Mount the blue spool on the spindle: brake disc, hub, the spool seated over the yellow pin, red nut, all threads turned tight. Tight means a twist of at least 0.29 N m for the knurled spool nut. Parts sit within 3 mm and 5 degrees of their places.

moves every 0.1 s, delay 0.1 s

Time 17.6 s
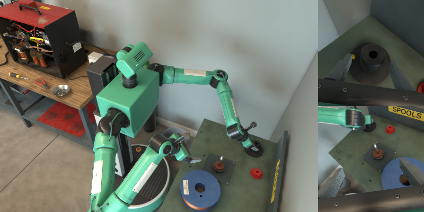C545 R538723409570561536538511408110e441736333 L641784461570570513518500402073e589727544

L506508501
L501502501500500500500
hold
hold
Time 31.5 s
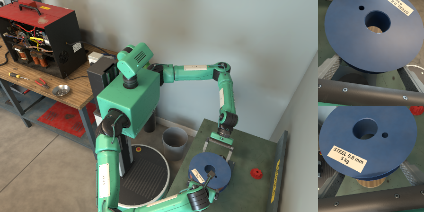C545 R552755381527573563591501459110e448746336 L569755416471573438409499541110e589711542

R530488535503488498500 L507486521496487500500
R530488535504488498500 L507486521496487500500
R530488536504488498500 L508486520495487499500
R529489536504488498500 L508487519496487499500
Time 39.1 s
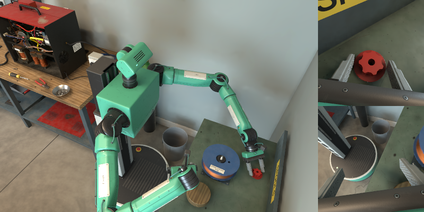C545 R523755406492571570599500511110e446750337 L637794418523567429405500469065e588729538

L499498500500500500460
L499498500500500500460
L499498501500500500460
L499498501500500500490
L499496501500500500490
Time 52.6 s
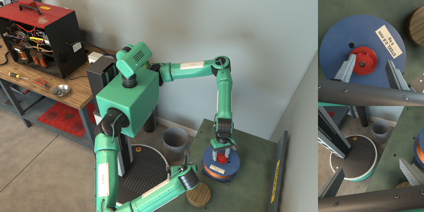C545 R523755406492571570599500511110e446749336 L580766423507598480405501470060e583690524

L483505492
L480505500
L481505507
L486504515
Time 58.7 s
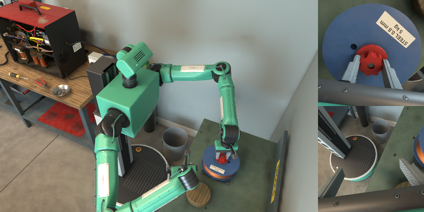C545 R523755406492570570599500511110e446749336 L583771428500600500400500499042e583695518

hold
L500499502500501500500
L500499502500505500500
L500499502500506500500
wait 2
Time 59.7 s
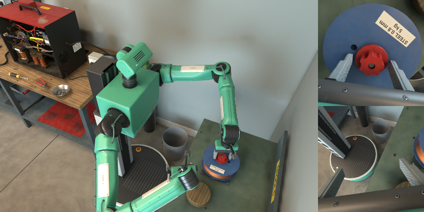C545 R523755406492570570599500511110e446749336 L584771428500600500400500502080e583695518

L499499501
hold
L499497501
L500488501
L500477502499500500500
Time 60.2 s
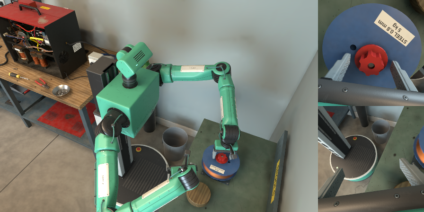C545 R523755406492570570599500511110e446749336 L583770428500600500400500504080e583695518

L500470507495500500500
L500468512492500501500
L500472517488500501500
L500478520485500501500
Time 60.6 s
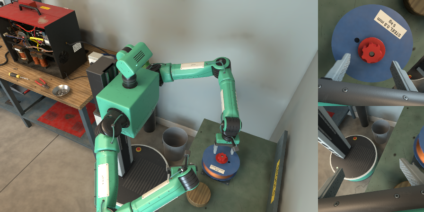C545 R523755406492570571599500511110e446749336 L583759430500600494400500504080e583690526

L501481522484500501500e504500551
L501482522483500501500
L500483521484500501500
L500484519485500501500
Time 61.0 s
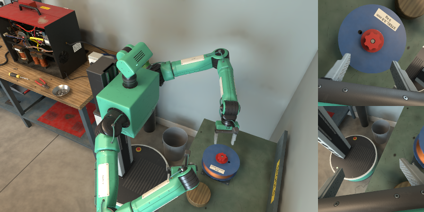C545 R523755406492570571599500511110e446749336 L584751439500596471400501504080e585690547

L500487515489500501500
L500491511492500501500
L499495506
hold
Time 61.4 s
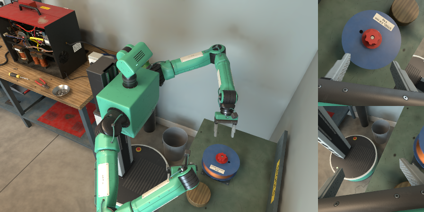C545 R523755406492571570599500511110e446749336 L584745445499589454400500504080e584693563

hold
hold
hold
hold
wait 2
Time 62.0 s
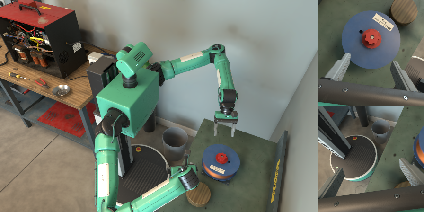C545 R523755406492571570599500511110e446749336 L584745446498589454400500504080e584694564

hold
L500499501499500500500
hold
L499499501
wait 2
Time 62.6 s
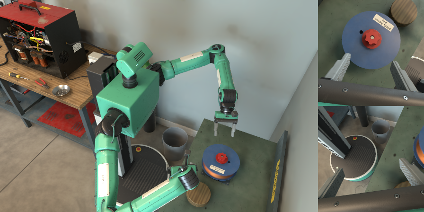C545 R523755406492571570599500511110e446749336 L584745446498588453400500504080e584694564

hold
hold
hold
hold
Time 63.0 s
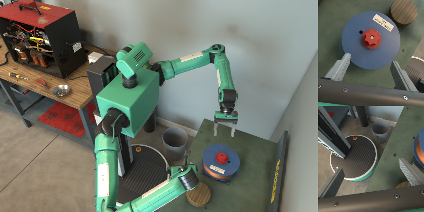C545 R523755406492571570599500511110e446749336 L584745445498588453400500504080e584694564

done
